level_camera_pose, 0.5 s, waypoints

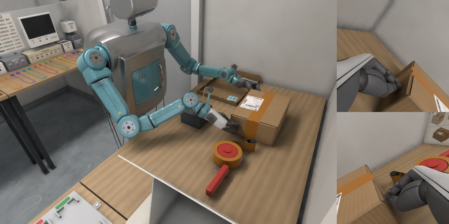R 254 581 709, 84 50 22, 19 11 -98, 0, tips 12 49 121, 22 51 126, 4 55 126. L 423 573 938, 6 18 -98, -98 -19 -10, 0, tips 13 -51 122, 22 -50 125, 4 -55 127. Base. Camera 645, -4 57 82, 100 6 0
R564645427584550522519511402000t500500500i500500500m500500500 L606643484506518402402481490000t500500500i500500500m500500500 B500500500

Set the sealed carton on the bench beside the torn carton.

R561644425583550523520512403001t503498502i499494498m500497498 L608642487505518402402480491000t503505502i499501500m500505499
